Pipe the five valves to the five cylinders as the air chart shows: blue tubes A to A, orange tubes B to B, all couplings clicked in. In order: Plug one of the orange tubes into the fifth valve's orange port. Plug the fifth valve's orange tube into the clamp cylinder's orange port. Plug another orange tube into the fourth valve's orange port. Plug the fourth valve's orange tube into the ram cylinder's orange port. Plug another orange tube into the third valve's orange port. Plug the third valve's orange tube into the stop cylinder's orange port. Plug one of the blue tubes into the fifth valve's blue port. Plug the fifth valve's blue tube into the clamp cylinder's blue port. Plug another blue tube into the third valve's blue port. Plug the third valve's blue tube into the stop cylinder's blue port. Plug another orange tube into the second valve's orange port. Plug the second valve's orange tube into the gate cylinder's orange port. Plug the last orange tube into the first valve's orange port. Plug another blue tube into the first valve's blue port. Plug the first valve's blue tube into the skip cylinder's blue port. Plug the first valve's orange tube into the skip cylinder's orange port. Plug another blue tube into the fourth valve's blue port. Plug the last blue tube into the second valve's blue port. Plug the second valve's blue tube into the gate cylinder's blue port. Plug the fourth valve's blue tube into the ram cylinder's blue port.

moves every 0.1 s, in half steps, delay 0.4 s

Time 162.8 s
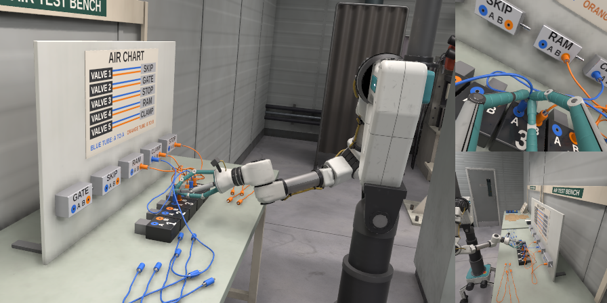C516 R471631589409536521524503597002t500490699i502502700m494505698e622598601

R498498501497500484500e486486520
R498498501494500474500e472478535
R499504498495500473500e474484528
R502512496e490498506
R506520495e504510486
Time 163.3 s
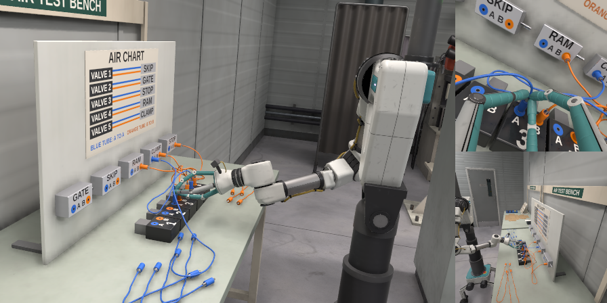C516 R471631589409535521524503597002t500490699i502502700m494505698e622599599

R507522496499500496500i490493495e512516477
R506522498e513512481
hold
hold
hold
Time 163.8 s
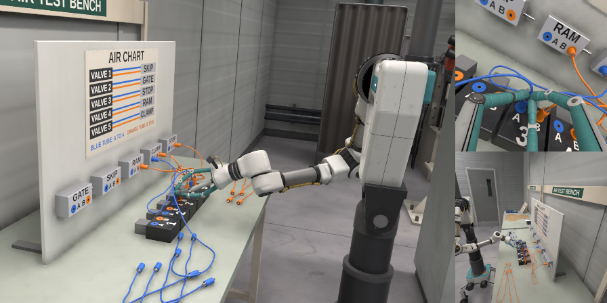C516 R471632589414546520524502597001t500490699i502502700m496505698e619598602

R502504499e503502497
R502498499e503504495
R502492499e503508492
R502490499e504508489
R500490497e503506492
Re502502496
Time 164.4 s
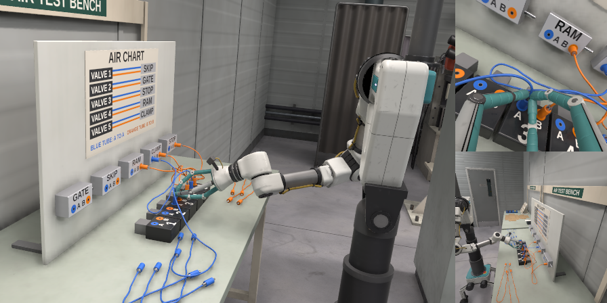C516 R471633589414546520524503597001t500490699i503502700m495505698e620600599

hold
hold
hold
Rt500503498i496497497m499498499
Rt500496500i507503499m493502501
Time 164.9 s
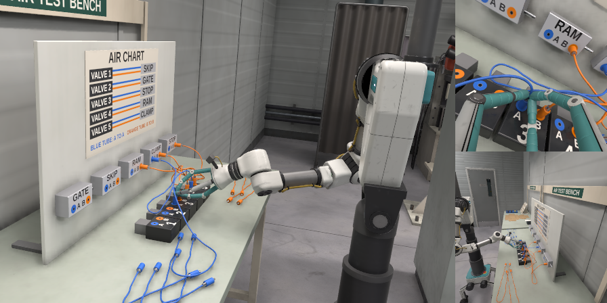C516 R471633589414548520524503597001t500490699i502502700m495505698e620601597

Rt500492500i514507500m488505502
Rt500491501i516507501
hold
Rt500498500i503502500
hold
hold
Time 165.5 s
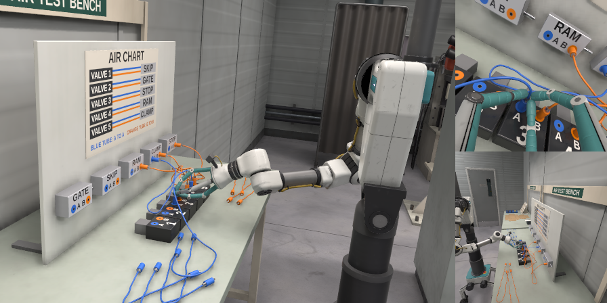C516 R471632589414547520524503597011t500486699i507505699m489506698e620601597

hold
R503496497
R511486491e512504490
R520476483e522510479
R526470472e523512475
R527468461502500499500
R522470455503494495500
